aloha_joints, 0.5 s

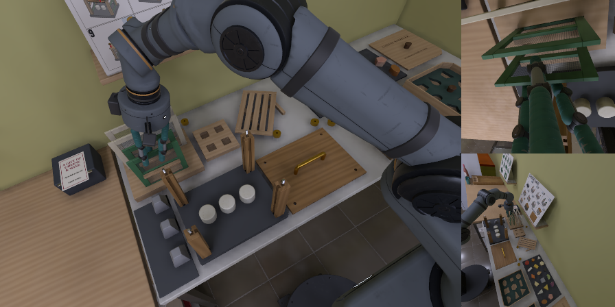R joints 6 -41 56 61 -3 62 -21, 624 332 153, 4 26 -97, 52 -83 -20, 33. Torso joints 855. Base. Camera 192 273 670, 53 -19 -82, -46 -89 -9
[0.109, -0.711, 0.976, 1.071, -0.050, 1.085, -0.359, 0.25, 0.855, 0.000, 0.000, 0.000]

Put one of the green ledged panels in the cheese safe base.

[0.109, -0.712, 0.980, 1.072, -0.049, 1.076, -0.346, 0.00, 0.855, 0.000, 0.000, 0.000]
